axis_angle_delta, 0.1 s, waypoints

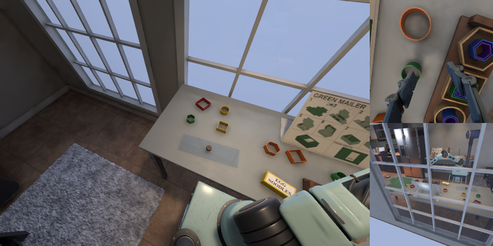R 398 -491 85, 1 -1 -100, -85 -52 -1, 66. Base. Camera -15 165 710, 52 24 -82, 41 -91 0

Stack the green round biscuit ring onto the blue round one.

position: 4.1 3.2 -1.1; rotation: 0.60 0.35 0.72 1.4
base: 0.0 0.0 0.0
